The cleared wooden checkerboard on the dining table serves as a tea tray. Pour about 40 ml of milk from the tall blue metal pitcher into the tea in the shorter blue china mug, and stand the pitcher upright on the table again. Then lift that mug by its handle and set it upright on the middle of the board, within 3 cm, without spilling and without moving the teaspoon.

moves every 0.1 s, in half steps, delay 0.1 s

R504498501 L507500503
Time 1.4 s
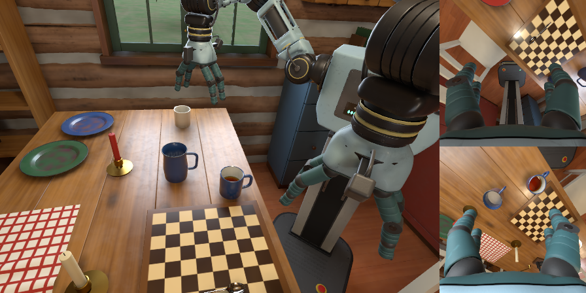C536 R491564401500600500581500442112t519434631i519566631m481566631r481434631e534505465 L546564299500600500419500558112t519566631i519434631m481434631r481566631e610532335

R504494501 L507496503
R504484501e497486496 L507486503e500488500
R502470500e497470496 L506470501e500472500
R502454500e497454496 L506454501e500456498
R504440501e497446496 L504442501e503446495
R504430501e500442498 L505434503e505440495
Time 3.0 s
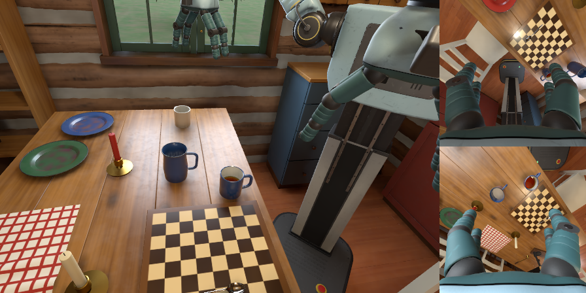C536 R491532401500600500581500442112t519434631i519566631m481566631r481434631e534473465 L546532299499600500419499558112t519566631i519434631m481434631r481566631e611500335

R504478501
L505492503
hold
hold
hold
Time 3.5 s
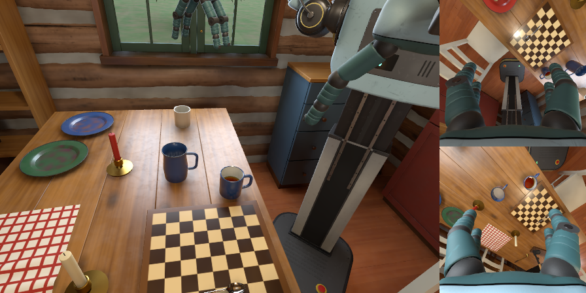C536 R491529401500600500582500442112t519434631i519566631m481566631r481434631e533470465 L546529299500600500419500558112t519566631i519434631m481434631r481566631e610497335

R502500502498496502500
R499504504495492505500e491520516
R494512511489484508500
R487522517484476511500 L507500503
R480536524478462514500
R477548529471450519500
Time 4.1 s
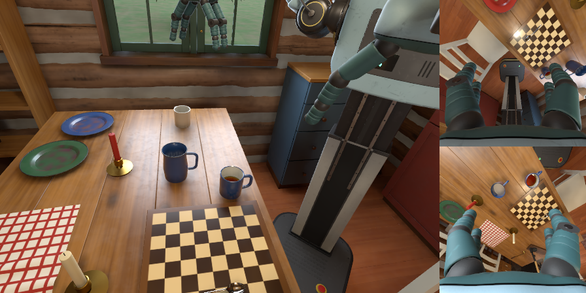C536 R489531402496600493587500451112t519434631i519566631m481566631r481434631e533476472 L546529299500600500418500558112t519566631i519434631m481434631r481566631e611497334

R471560532466440524500
R470568534461432529500
R468576536460428536500
R468582536458426540500
R470588536461426546500
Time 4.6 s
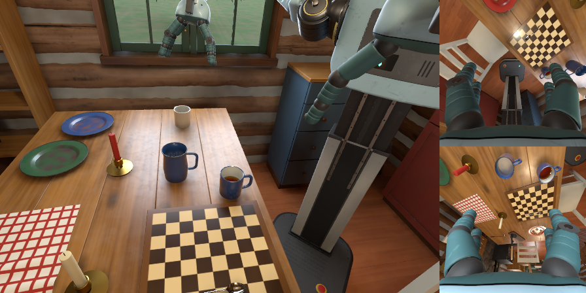C536 R481545409487592463599511494112t519434631i519566631m481566631r481434631e539491489 L546529299500600500419500558112t519566631i519434631m481434631r481566631e611497334

R471594534464428551500
R477598531470432558500
R481602530475438563500
R488602524482444572500
R494602521492452579500
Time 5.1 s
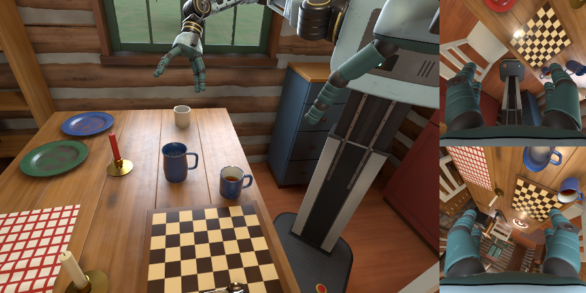C536 R475565414481572434579551534112t519434631i519566631m481566631r481434631e545509497 L546529299500600500419500558112t519566631i519434631m481434631r481566631e611497334

R501602514501460585500
R508600511512468587500
R513598504524478587500
R514592501533486583500
R518572497535492571500
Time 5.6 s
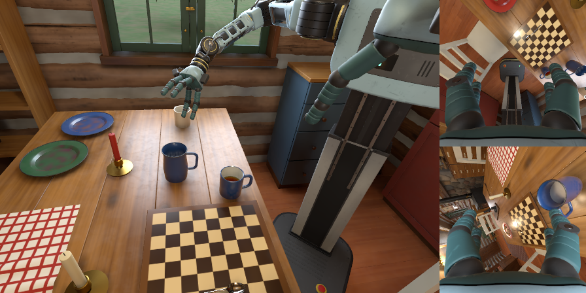C536 R474587416459558430525581553112t519434631i519566631m481566631r481434631e549521499 L546529299500600500419500558112t519566631i519434631m481434631r481566631e611497334

R519554495532494553500
R517544495530498541500
R515542495529502535500
R517550493540504542500
R525560490557508547500
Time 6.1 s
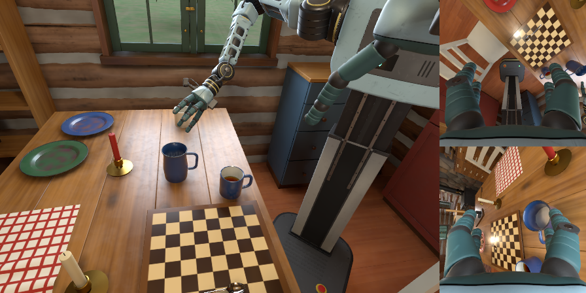C536 R477598415440554441494570571112t519434631i519566631m481566631r481434631e532509490 L546529299500600500419500558112t519566631i519434631m481434631r481566631e611497334

R530568486571510546500
R532570486578512539500 L506500501
R532560486576512529500
R528550487568512518500
R522536488553510511500
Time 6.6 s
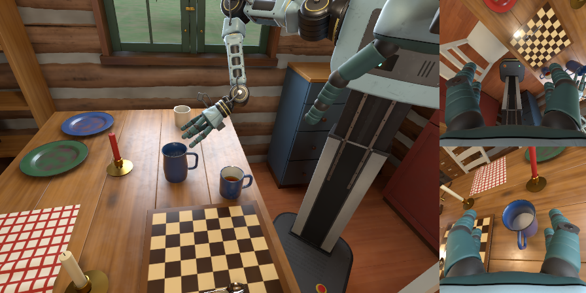C536 R482612413421556473484524596112t519434631i519566631m481566631r481434631e515523473 L546529299500600500419500558112t519566631i519434631m481434631r481566631e611497334

R516524489538508505500
R511514492523504504500
R507506495514504501500
hold
hold
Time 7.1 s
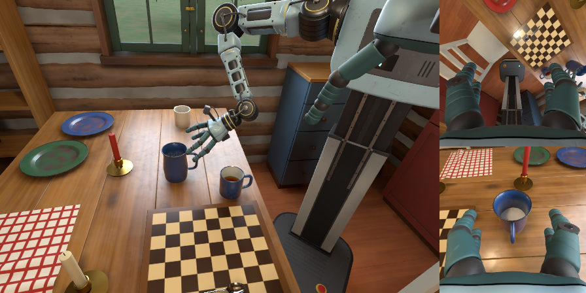C536 R484617412419557490488500599112t519434631i519566631m481566631r481434631e511529465 L546529299500600500419500558112t519566631i519434631m481434631r481566631e611497334

R502498500500500500500
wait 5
R504496501
hold
hold
hold
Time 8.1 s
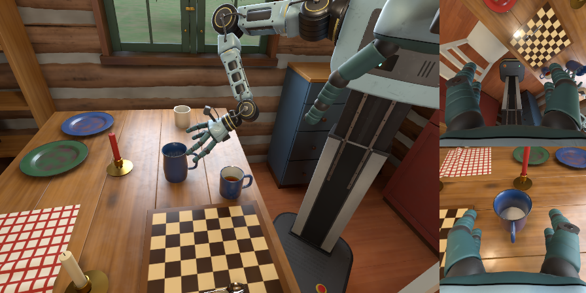C536 R484617412419558491489500599112t519434631i519566631m481566631r481434631e511529466 L546529299500600500419500558112t519566631i519434631m481434631r481566631e611497334

R498502500t500503500i500497500m500497500r500503500
R492508499t500505500i500495500m500495500r500505500
R482518499
R471528497t500504500i500496500m500496500r500504500
R460538495t500508502i500488503m500488503r500512503
R454544494t500502500i500498500m500498500r500502500
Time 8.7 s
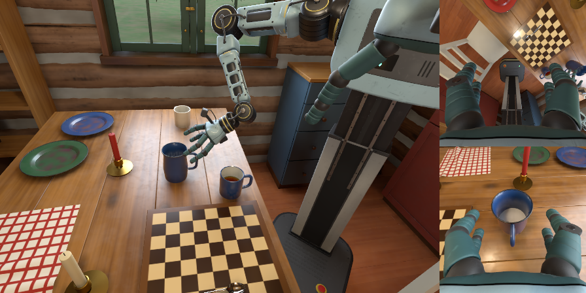C536 R481620411419557491489500599104t519440631i519560631m481560631r481440631e511531463 L546529299500600500419500558112t519566631i519434631m481434631r481566631e611497334

R457546496t500508501i500488502m500488502r500512502
R461542497t500497499i500504499m500504499r500496499
R469534497t500497499i500504498m500504498r500496498
R477524498i500506498m500506498r500494498
R486514499
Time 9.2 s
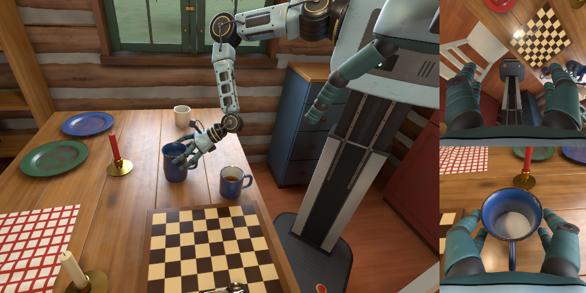C536 R471630410419557491489500599099t519442631i519557632m481557632r481443632e510535458 L546529299500600500419500558112t519566631i519434631m481434631r481566631e611497334

R494508499
hold
hold
hold
R500500500t500505500i500495500m500495500r500505500
R500502498
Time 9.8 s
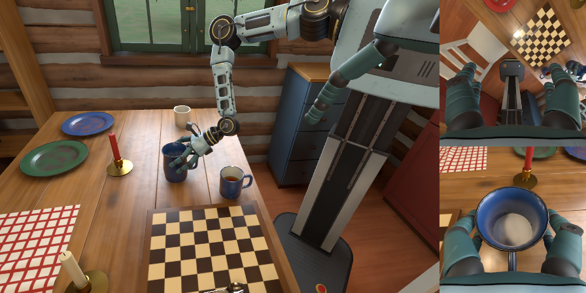C536 R470631410419558491489500599102t519441631i519559631m481559631r481441631e510536458 L546529299500600500419500558112t519566631i519434631m481434631r481566631e611497334

R500502498t500505500i500495500m500495500r500505500
Rt500505500i500495500m500495500r500505500
R502500500t500505500i500495500m500495500r500505500
Rt500505500i500495500m500495500r500505500
Rt500505500i500495500m500495500r500505500
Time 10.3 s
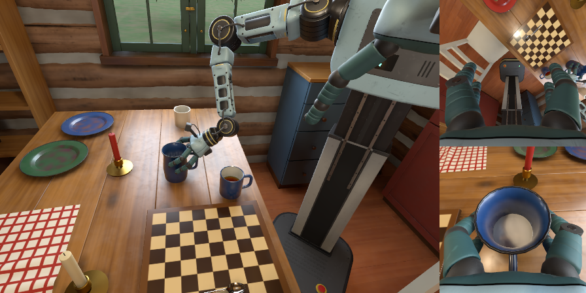C536 R469632410419557491489500599085t519450631i519551631m481551631r481449631e509537457 L546529299500600500419500558112t519566631i519434631m481434631r481566631e611497334

Rt500505500i500495500m500495500r500505500
Rt500505500i500495500m500495500r500505500
Rt500505500i500495500m500499500r500500501
Rt500501500i500495500m500501500r500499500
Rt500506500i500491500m500490500r500510500
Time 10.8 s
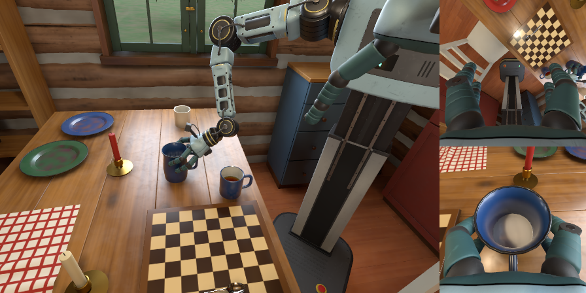C536 R469632410419558491489500599074t519455631i519545631m481548631r481452631e509537457 L546529299500600500419500558112t519566631i519434631m481434631r481566631e611497334

Rt500520498i500470496m500468496r500532496
Rt500534493i500452486m500449487r500551487
Rt500537491i500446481m500444482r500556482
hold
hold
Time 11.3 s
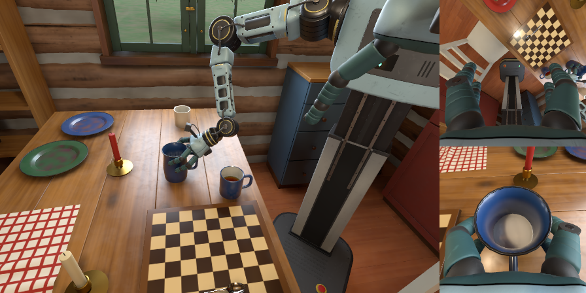C536 R469632410419558491489500599069t519458630i519543631m481546631r481455631e509536457 L546529299500600500419500558112t519566631i519434631m481434631r481566631e611497334

R504492501
R504484501
R504466499
R504444499
R511426496500502500500
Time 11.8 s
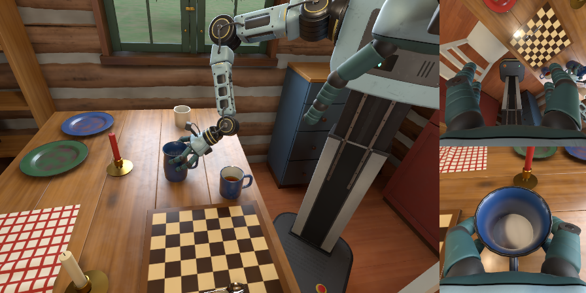C536 R469629410419558491489500599069t519458630i519543631m481546631r481455631e510534460 L546529299500600500419500558112t519566631i519434631m481434631r481566631e611497334

R519412495500504498500
R534408488501508494500
R547408479501510492500
R566418470500516488500
R583428463499520486500
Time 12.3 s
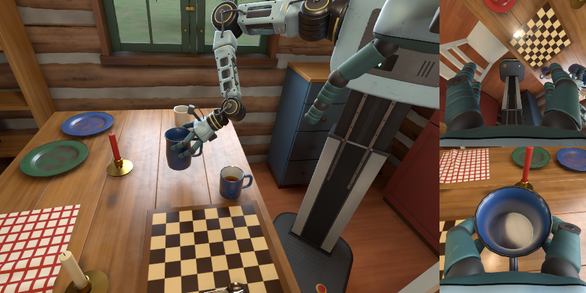C536 R475612407421561495493500600069t519458630i519543631m481546631r481455631e511526467 L546529299500600500419500558112t519566631i519434631m481434631r481566631e611497334

R600444456499526482500
R615460451500530480500
R627476447498532476500e472536414
R632486444497534474500
R634490443495534474500
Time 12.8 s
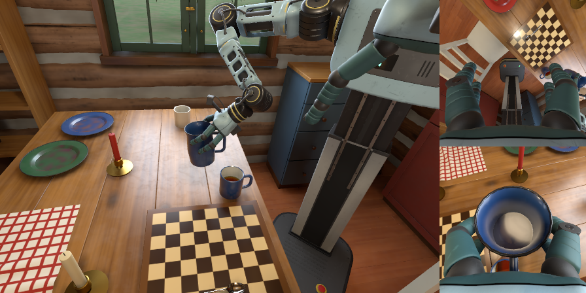C536 R497603398431572509513500599069t519458630i519543631m481546631r481455631e507531454 L546529299500600500419500558112t519566631i519434631m481434631r481566631e611497334

R636492443495534474500
R636494443493534475500
R633496446491534475500e507542389
R621502450490532475500e507522401
R604510459489528473500e506506420
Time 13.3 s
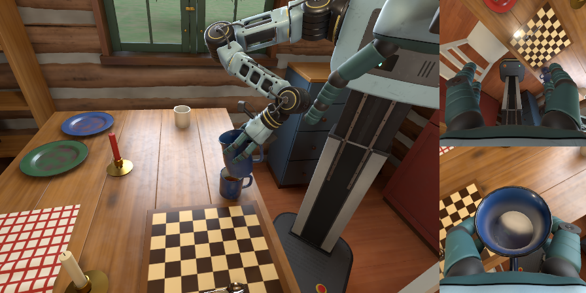C536 R525602386449584520537500593069t519458630i519543631m481546631r481455631e507541432 L546529299500600500419500558112t519566631i519434631m481434631r481566631e610497334

R580524469487522472500e504502455
R557536480485516470500
R535548490484512468500
R516554497482508469500
R503558504483504471500
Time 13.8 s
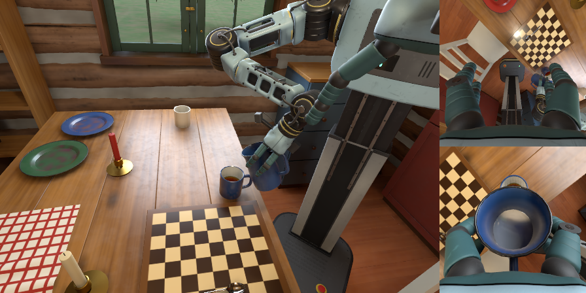C536 R538609381469594517549500587069t519458630i519543631m481546631r481455631e507542429 L546529299500600500419500558112t519566631i519434631m481434631r481566631e610497334

R495556507483502473500
R493546505486500478500
R495534505491500483500
R496522503494500489500
R500512502
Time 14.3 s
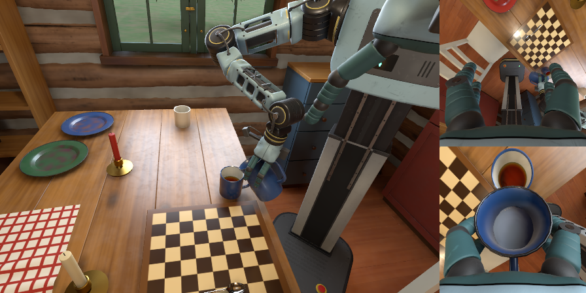C536 R537620382486599509550500586069t519458630i519543631m481546631r481455631e507541438 L546529299500600500419500558112t519566631i519434631m481434631r481566631e611497334

R502502502497500496500
R504498501
hold
hold
hold
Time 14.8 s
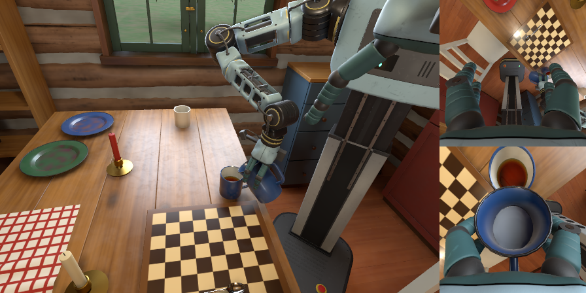C536 R537621382487599507550500586069t519458630i519543631m481546631r481455631e507541439 L546529299500600500419500558112t519566631i519434631m481434631r481566631e611497334

R502496500497500496500
R500496502497500494500
R498496502494500491500
R497498505492500487500
R496498503489500484500
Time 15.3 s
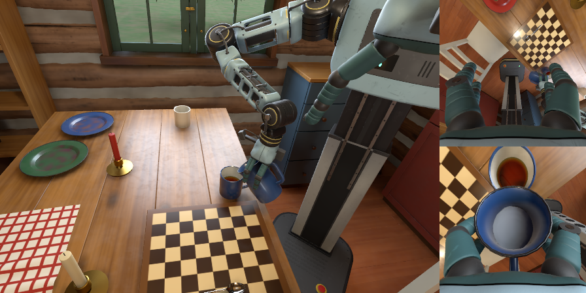C536 R537622382491599506550500586069t519458630i519543631m481546631r481455631e507540442 L546529299500600500419500558112t519566631i519434631m481434631r481566631e611497334

R495496505489500482500
R495494505488500478500
R493494505486500478500
R493494505486502476500
R495494505486500478500
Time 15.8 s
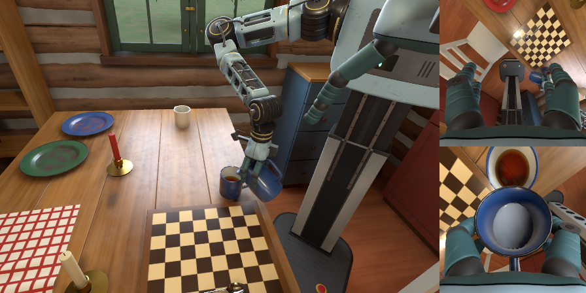C536 R536622383505600497550500586069t519458630i519543631m481546631r481455631e507536450 L546529299500600500419500558112t519566631i519434631m481434631r481566631e611497334

R497492505488500478500
R497492505489500482500
R496492503491500485500
R498494502492500489500
R500494502494500491500
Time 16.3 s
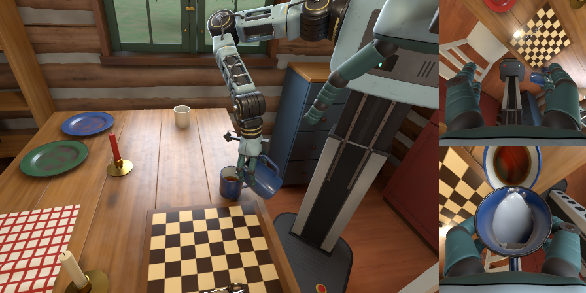C536 R534621383519598489550500586069t519458630i519543631m481546631r481455631e508532456 L546529299500600500419500558112t519566631i519434631m481434631r481566631e611497334

hold
R500494502497500494500
hold
hold
R502496502497500496500
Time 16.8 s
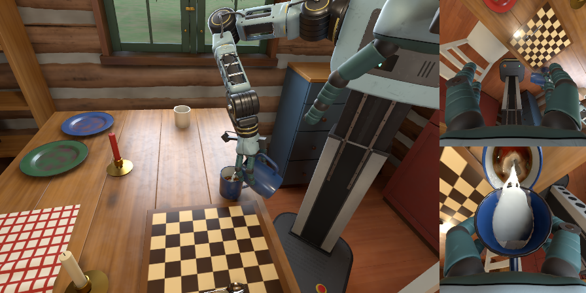C536 R534621383523596486550500586069t519458630i519543631m481546631r481455631e508532457 L546529299500600500419500558112t519566631i519434631m481434631r481566631e611497334

hold
hold
hold
hold
R504496499500500500500
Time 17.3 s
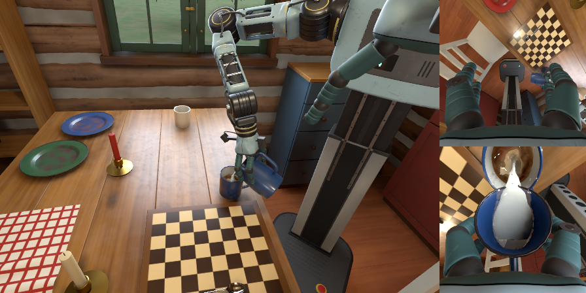C536 R534621383524596486551500586069t519458630i519543631m481546631r481455631e508531458 L546529299500600500419500558112t519566631i519434631m481434631r481566631e611497334

R504496499503500504500i501447481m501444482r501554483
R506498499505500507500
R508500499508500513500
R508500499509500517500
R508500497509500519500
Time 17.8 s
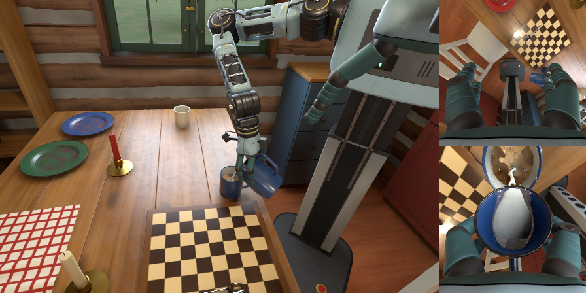C536 R535621383519598489550500586069t519458630i519543631m481546631r481455631e508533455 L546529299500600500419500558112t519566631i519434631m481434631r481566631e611497334

R508500497510500521500
R509502496512500520500
R510502498512500520500
R508500499511500516500
R506498499506500513500
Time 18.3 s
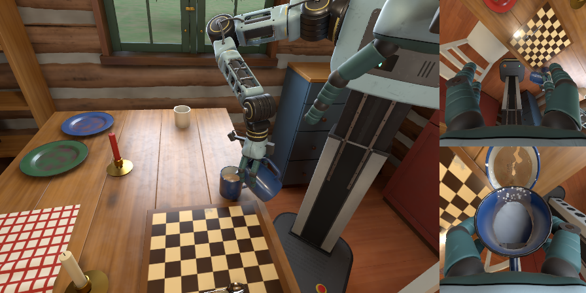C536 R535622383505600497551500586069t519458630i519543631m481546631r481455631e507537449 L546529299500600500419500558112t519566631i519434631m481434631r481566631e611497334

R504498501506500509500
R504498501t499535492i501447481m501444482r501554482
Ri501447481m501444482r501554482
Ri501447481m501444482r501554482
Rt500535492i501447481m501444482r501554483
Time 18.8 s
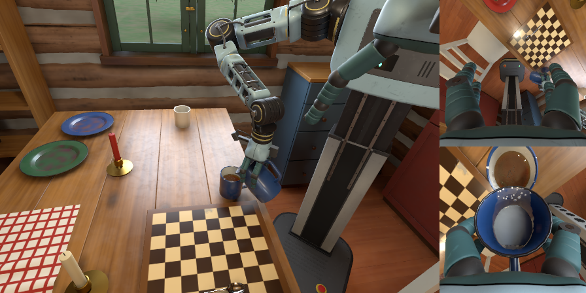C536 R535622383499600501551500586069t518458630i519543631m481546631r481455631e507538447 L546529299500600500419500558112t519566631i519434631m481434631r481566631e611497334

Ri501447481m501444482r501554483
Ri501447481m501444482r501554483
Ri501447481m501444482r501554482
Ri501447481m501444482r501554482
Ri501447481m501444482r501554482
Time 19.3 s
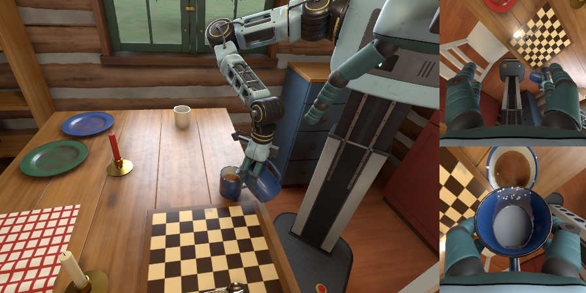C536 R535622383499600501551500586069t519458630i519543631m481546631r481455631e507538447 L546529299500600500419500558112t519566631i519434631m481434631r481566631e611497334

Ri501447481m501444482r501554483
Ri501447481m501444482r501554483
Ri501447481m501444482r501554482
Ri501447481m501444482r501554482
Ri501447481m501444482r501554482
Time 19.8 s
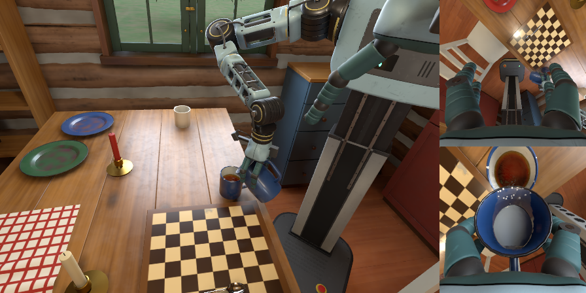C536 R535622383499600501551500586069t519458630i519543631m481546631r481455631e507538447 L546529299500600500419500558112t519566631i519434631m481434631r481566631e611497334

Ri501447481m501444482r501554482
Ri501447481m501444482r501554482
Ri501447481m501444482r501554482
Ri501447481m501444482r501554482
Ri501447481m501444482r501554483
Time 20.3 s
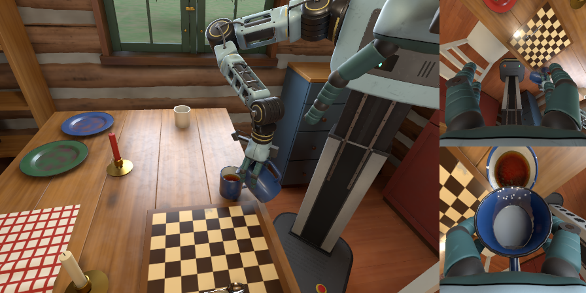C536 R535622383499600501551500586069t519458630i519543631m481546631r481455631e507538447 L546529299500600500419500558112t519566631i519434631m481434631r481566631e611497334

Ri501447481m501444482r501554483
Ri501447481m501444482r501554482
Ri501447481m501444482r501554482
Ri501447481m501444482r501554483
R504494499i501447481m501444482r501554483
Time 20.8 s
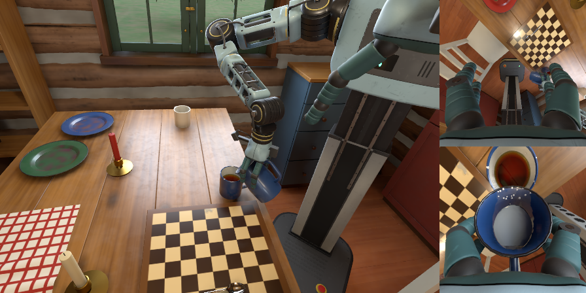C536 R535622383499600501551500586069t519458630i519543631m481546631r481455631e507538447 L546529299500600500419500558112t519566631i519434631m481434631r481566631e611497334

R506488499501500504500i501447481m501444482r501554483
R509480496503500508500i501447481m501445482r501554482
R513466496509500515500i501447481m501445482r501554483
R519452493514500522500i501447481m501444482r501554483
R521436490518500531500i501447481m501444482r502554483
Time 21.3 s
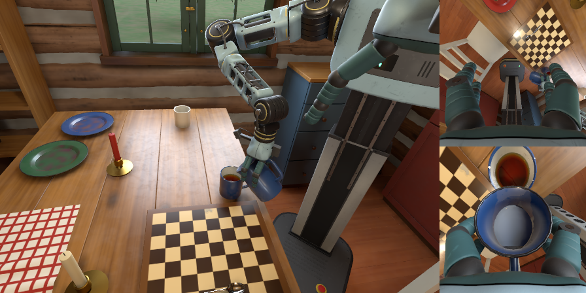C536 R536619382494600504551500586069t519458630i519543631m481546631r481455631e507539443 L546529299500600500419500558112t519566631i519434631m481434631r481566631e611497334

R522428488521498537500i501447481m501445482r502554483
R513428492521496539500i501447481m502445482r502554483
R500434498521494537500i502447481m502445482r502554483
R475448510518490533500i502447481m502445482r502554483
R451464521515484530500i502447481m502445482r502554483
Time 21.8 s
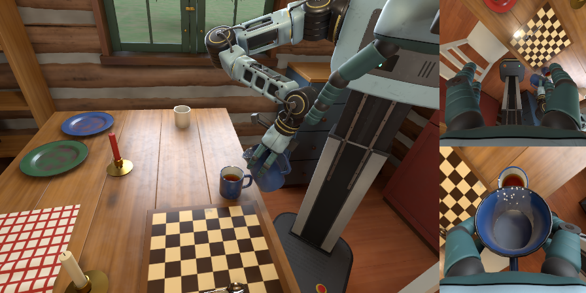C536 R538605381469593518549500587069t519458630i519543631m481546631r481455631e507541428 L546529299500600500419500558112t519566631i519434631m481434631r481566631e610497334

R423482534511478527500i502447481m502445482r502554483
R402494544510472525500i502447481m502445482r502554483
R386498553509468525500i502447481m502445482r502554483
R376500557509466525500i502447481m502445482r502554483
R372498557507466527500i502447481m502445482r502554483
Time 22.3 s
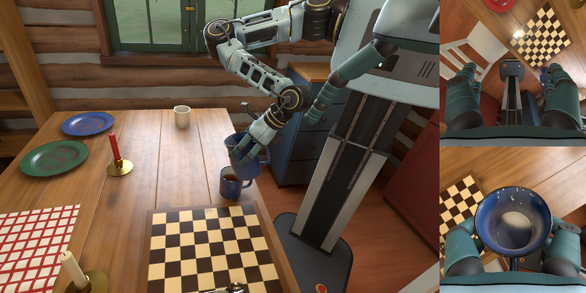C536 R518603389448584517532500595069t519458630i519543631m481546631r481455631e505534442 L546529299500600500419500558112t519566631i519434631m481434631r481566631e610497334

R372498557507466527500i502447481m502445482r502554483
R372500557505466528500i502447481m502445482r502554483
R376506559505466528500i502447481m502445482r502554483
R384516555503468526500i502447481m502445482r502554483
R397526549502470524500i502447481m502445482r502554483
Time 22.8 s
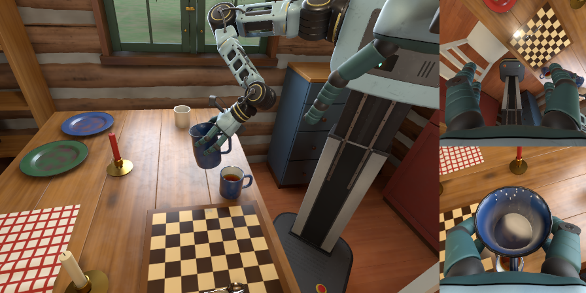C536 R491604400431572505508500600069t519458630i519543631m481546631r481455631e510526463 L546529299500600500419500558112t519566631i519434631m481434631r481566631e611497334

R412540542499474518500i502447481m502445482r502554483
R429550535499480516500i502447481m502445482r502554483
R448558528500484512500i502447481m502445482r502554483
R463560521499488508500i502447481m502445482r502554483
R476560514499492506500i502447481m502445482r502554483
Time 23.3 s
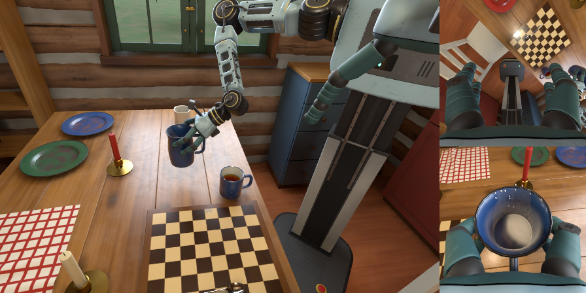C536 R473613408422562494492500600069t519458630i519543631m481546631r481455631e511527466 L546529299500600500419500558112t519566631i519434631m481434631r481566631e611497334

R484558511i502447481m502445482r502554483
R491554506500496502500i502447481m502445482r502554483
R497548505i502447481m502445482r502554483
R501542504i502447481m502445482r502554483
R502538502i502447481m502445482r502554483e492522469
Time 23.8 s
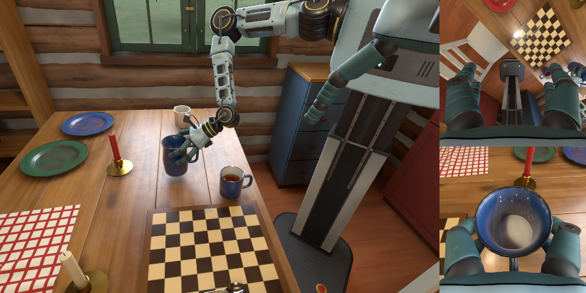C536 R469626409421560490488500599069t519458630i519543631m481546631r481455631e510532461 L546529299500600500419500558112t519566631i519434631m481434631r481566631e611497334

R502532502i502447481m502445482r502554483
R502522500i502447481m502445482r502554483
R504512501i502447481m502445482r502554483
Ri502447481m502445482r502554483
Ri502447481m502445482r502554483
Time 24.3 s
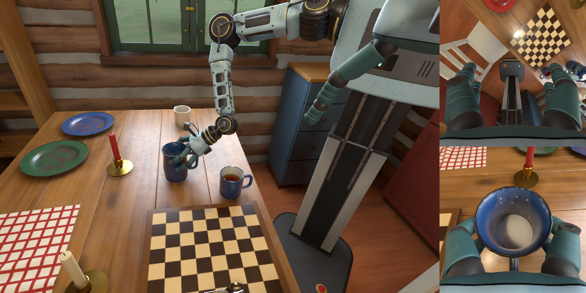C536 R469632410421560490488500599069t519458630i519543631m481546631r481455631e509535457 L546529299500600500419500558112t519566631i519434631m481434631r481566631e611497334

Ri502447481m502445482r502554483
Ri502447481m502445482r502554483
R502498502500500502500t499532494i502451485m502449486r502549486
Rt500515499i501476497m501475498r501524498
Rt500499500i500501500m500501500r500499500
